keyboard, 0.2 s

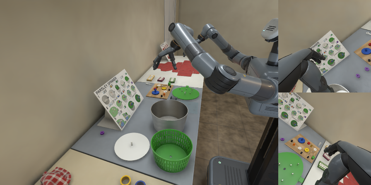R 415 348 1259, 0 100 0, -92 0 39, 96, tips 17 -13 122, 29 106 123, 6 107 125, -13 40 71. L 139 308 891, 0 100 0, 92 0 -39, 96, tips 17 13 122, 29 -106 123, 6 -107 125, -18 -107 121. Base. Camera 662, -4 47 88, 100 7 0

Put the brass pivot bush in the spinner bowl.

R> a1 r4 thumb 0 5 1 index 0 -4 1 middle 0 -5 0 ring 0 1 -4 L> r4 s2
